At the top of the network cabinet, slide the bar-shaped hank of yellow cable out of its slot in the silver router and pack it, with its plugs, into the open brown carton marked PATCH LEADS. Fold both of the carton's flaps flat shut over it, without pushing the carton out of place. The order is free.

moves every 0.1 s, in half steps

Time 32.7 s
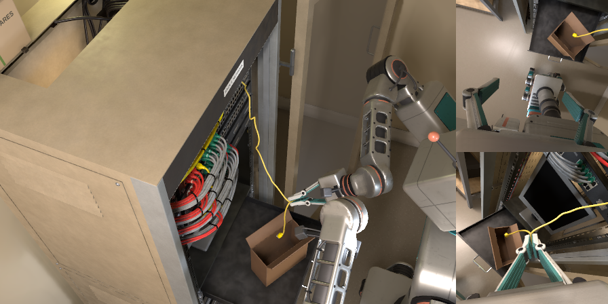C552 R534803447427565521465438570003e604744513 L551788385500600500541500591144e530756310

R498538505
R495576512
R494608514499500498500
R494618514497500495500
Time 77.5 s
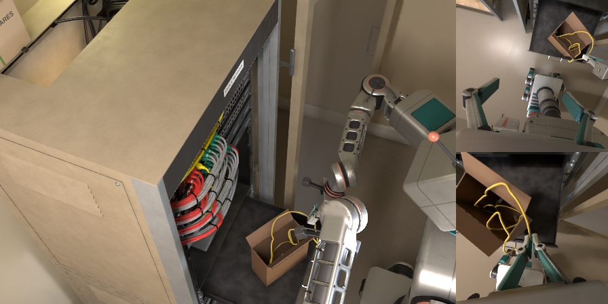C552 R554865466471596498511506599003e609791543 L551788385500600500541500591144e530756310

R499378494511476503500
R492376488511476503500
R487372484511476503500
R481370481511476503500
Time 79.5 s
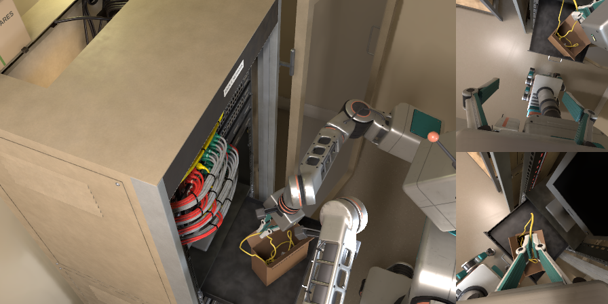C552 R510822432462592505446473579003e582772498 L551788385500600500541500591144e530756310

hold
hold
hold
hold
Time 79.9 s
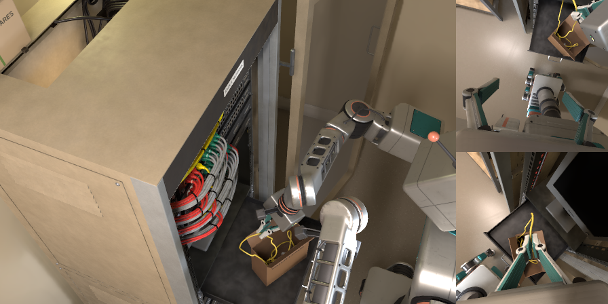C552 R510823432461592505446473579003e582773498 L551788385500600500541500591144e530756310

R533504526
R566510554
R594516578
R601526583
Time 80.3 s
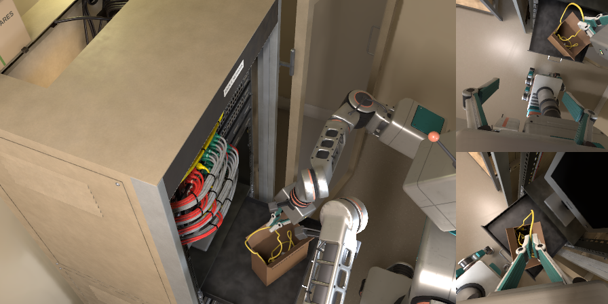C552 R520824439460592505446472579003e585772507 L551788385500600500541500591144e530756310

R588548570
R568576553
R542598533
R523612518
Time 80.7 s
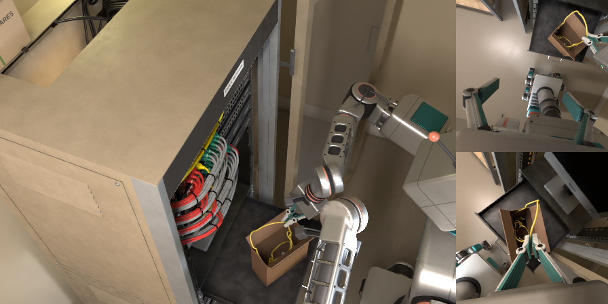C552 R531836447461592505446473579003e591777520 L551788385500600500541500591144e530756310

R509614504
R503614501498500496500
R503608501494500489500
R502604504492500480500
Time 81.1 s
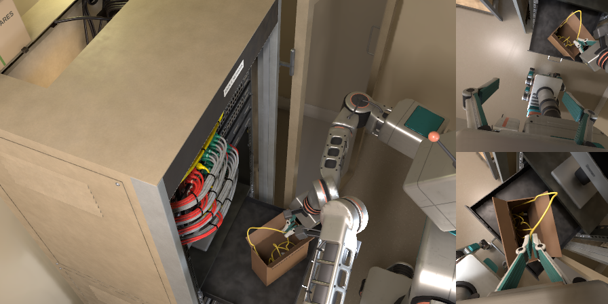C552 R531852448463593504445474580003e590789522 L551788385500600500541500591144e530756310

R503598505487500471500
R503594505485500467500
R505592504484500465500
R505588506486500469500
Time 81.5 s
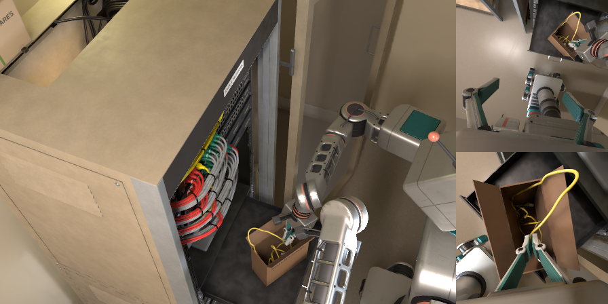C552 R532870449482598496442493581003e590801522 L551788385500600500541500591144e530756310

R507582505491500478500
R508576507494500488500
R508570507
R509564509
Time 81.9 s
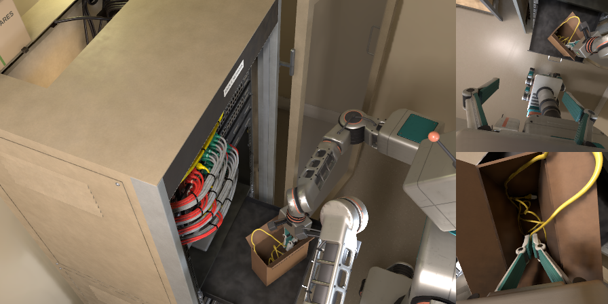C552 R533882450490599492442500581003e590810522 L551788385500600500541500591144e530756310

R507546505
hold
hold
hold
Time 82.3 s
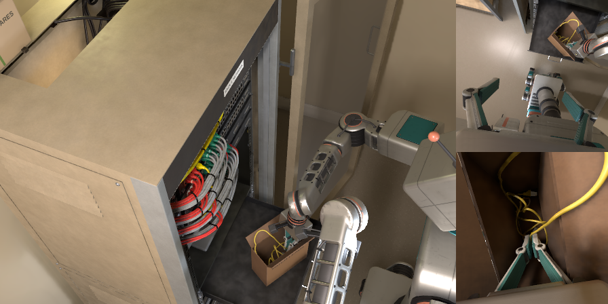C552 R534886450489599492442500581003e591814522 L551788385500600500541500591144e530756310

hold
hold
hold
hold
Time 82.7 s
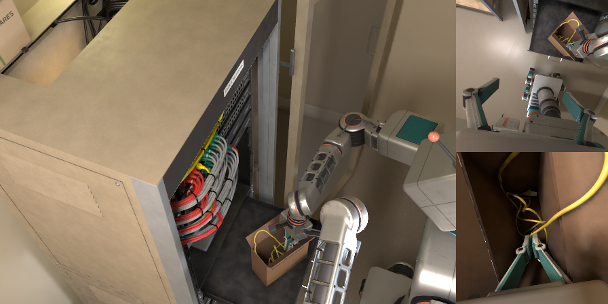C552 R534886450489599492442500581003e591814522 L551788385500600500541500591144e530756310

hold
hold
R500500500500500500512
hold
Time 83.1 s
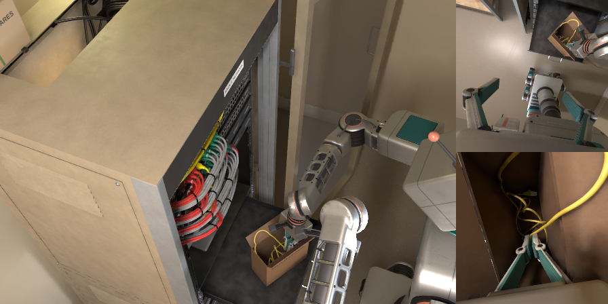C552 R534886450489599492442500581003e591814522 L551788385500600500541500591144e530756310

hold
hold
hold
hold
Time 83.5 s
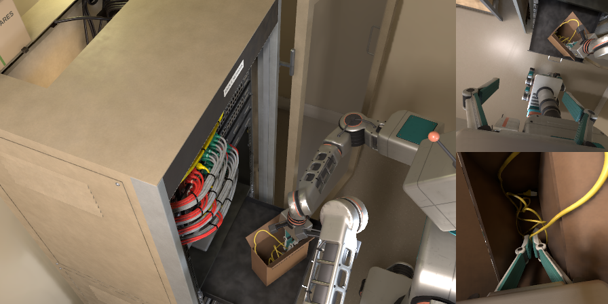C552 R534886450489599492442500581011e591814522 L551788385500600500541500591144e530756310

hold
hold
R500490500502500504500
R504456503506500511500
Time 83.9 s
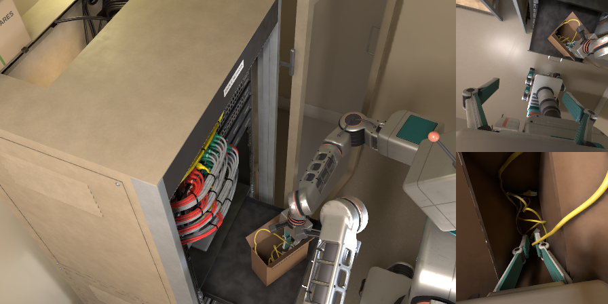C552 R534886450489599492442500581015e591813522 L551788385500600500541500591144e530756310

R510420506507500519500
R515392508510500524500
R518382509511500526500
R517382507511500526500
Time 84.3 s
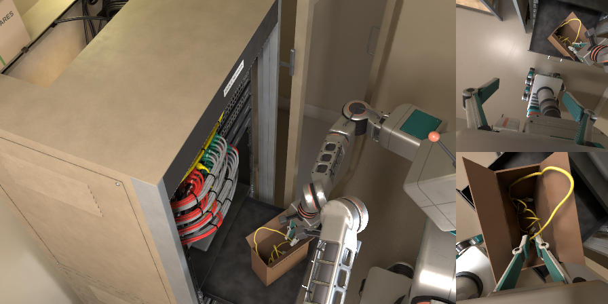C552 R536869451476597498443487581016e592803526 L551788385500600500541500591144e530756310

R514382506513500525500
R510382502512500523500
R503384492510500520540
R491390478506500512540
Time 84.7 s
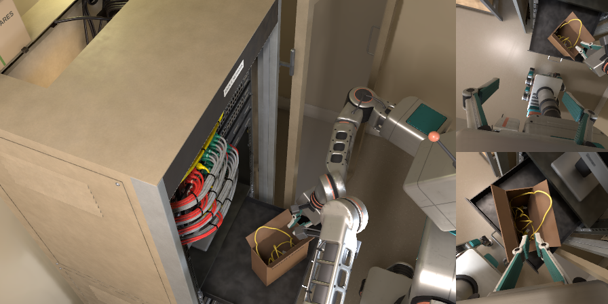C552 R537852452464593503445476580016e593789527 L551788385500600500541500591144e530756310

R478398466504500507540
R469404457501500502540
R469416457500500500540
R477442469500500500540
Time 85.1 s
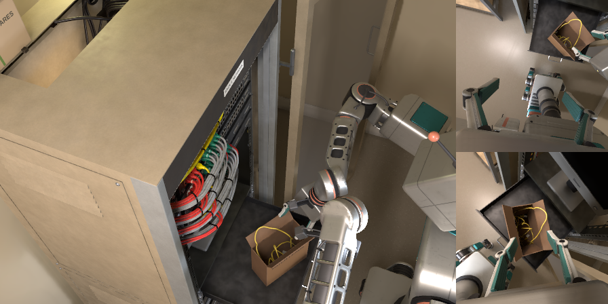C552 R533836446462592505446473579074e591777520 L551788385500600500541500591144e530756310

R489470483500500500540
R495492496500500500540
R498498501500500500530
hold
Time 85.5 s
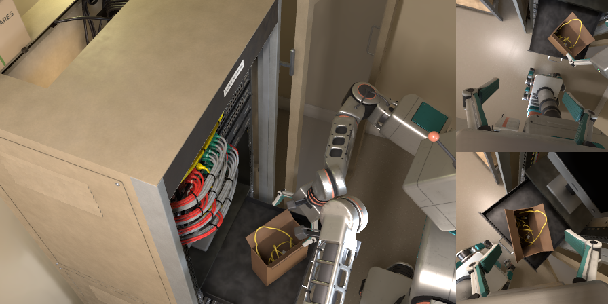C552 R532833444462592505445473579144e590775518 L551788385500600500541500591144e530756310

R500500500
Re496514502
Re490540503
Re485564501
